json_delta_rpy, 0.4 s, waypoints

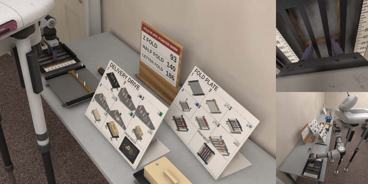R 667 305 806, 0 0 -100, 38 92 0, 56. Base. Camera -598 -1050 1909, 69 41 -60, 53 -84 3

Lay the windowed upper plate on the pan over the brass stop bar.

{"arm": {"position": {"x": -6.1, "y": -14.9, "z": 58.0}, "rotation": {"roll": 0.0, "pitch": -0.3, "yaw": 0.1}, "grip": 0.42}, "base": {"forward": 0.0, "left": -0.1, "turn_left": 0.0}}
